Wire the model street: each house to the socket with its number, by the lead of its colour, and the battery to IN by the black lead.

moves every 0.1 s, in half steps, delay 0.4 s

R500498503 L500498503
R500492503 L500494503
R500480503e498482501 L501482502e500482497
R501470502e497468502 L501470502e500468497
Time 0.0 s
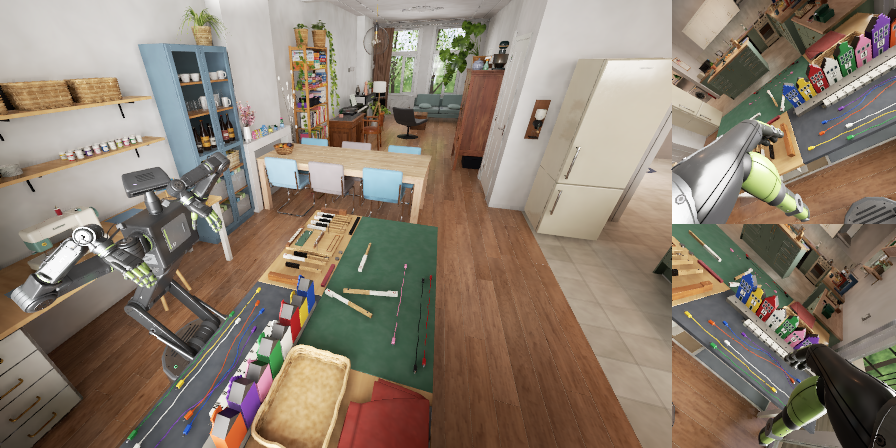C531 R315675453500600500598500480096t515488623i521606624m504606625r487607622l472604602e237673432 L345671536500600499402500520096t515512623i521394624m504394625r487393622l472396602e346616614

R502470503e494468502 L501470502e500468497
R502484503e497484502 L501486504e500484497
R500494503 L500496503
hold
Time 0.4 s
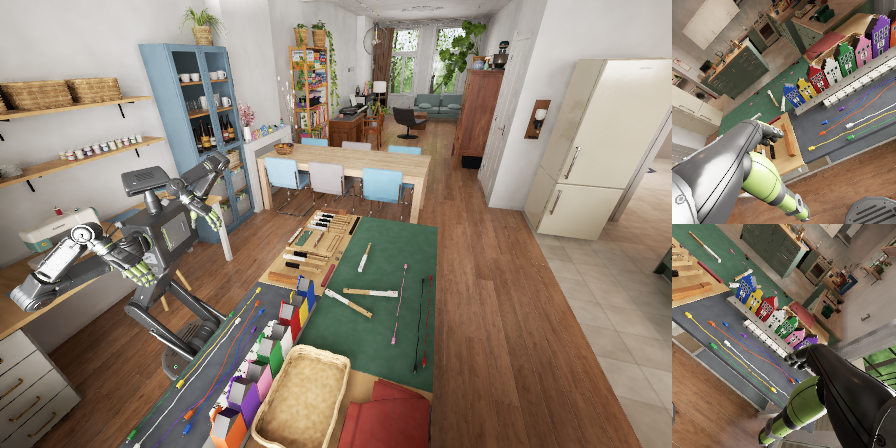C531 R315672453500600500598500480096t515488623i521606624m504606625r487607622l472604602e238672432 L345668536500600500402500520096t515512623i521394624m504394625r487393622l472396602e345615614

hold
hold
hold
Li499500500m500504500
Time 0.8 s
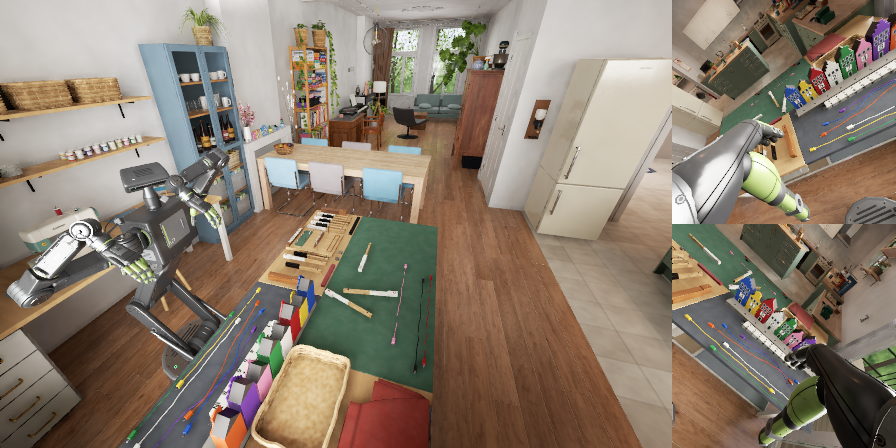C531 R315670453499600500598501480096t515488623i521606624m504606625r487607622l472604602e237667432 L345666536500600499402500520096t515512623i521394624m504394625r487393622l472396602e346611614

Li498500500m500524497r500516501l500505502
Li496500500m501550480r500543492l502529507
Li495500500m502554456r502561465l506557491
Lm502532458r503546448l507557463
Lm501511475l504530455
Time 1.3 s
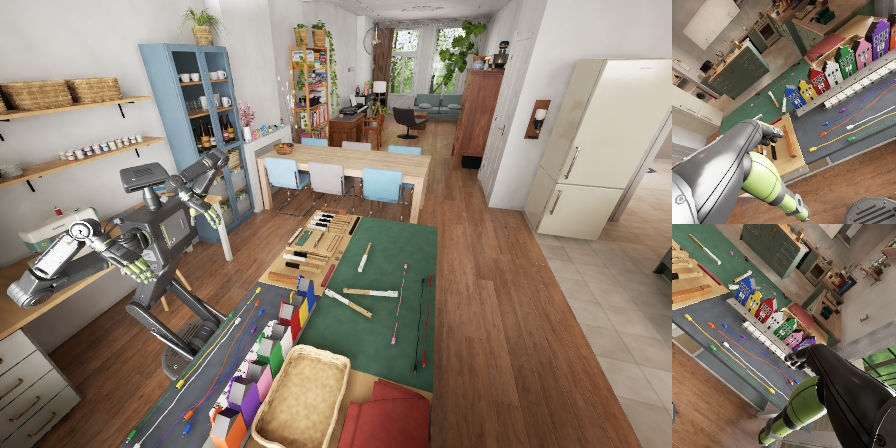C531 R315670453500600500598500480096t515488623i521606624m504606625r487607622l472604602e237667432 L345666536500600500402500520096t515512623i521394624m504397625r487394622l472396602e345611614

Ll500506469
Lm500501495l500500490
Lr500499496l501500496
Ri499500500m500496500
